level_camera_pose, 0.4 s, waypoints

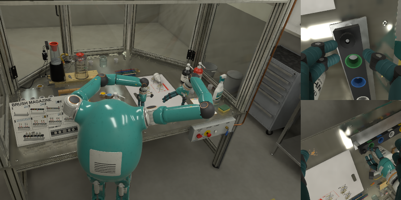R 264 991 1368, -41 91 6, -90 -39 -17, 126, tips 0 -75 146, 12 74 147, -12 74 147. L 56 1180 1518, 0 100 0, 20 0 -98, 36, tips 0 27 145, 12 -28 147, -12 -25 146. Base. Camera 1334, 6 58 81, 99 -11 0
R566748592459591506410461483126t500500500i500500500m500500500 L514795630500600500520500402036t500500500i500500500m500500500 B500500500

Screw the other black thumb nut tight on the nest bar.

L483790612500600499553500415035i500502499m500500501
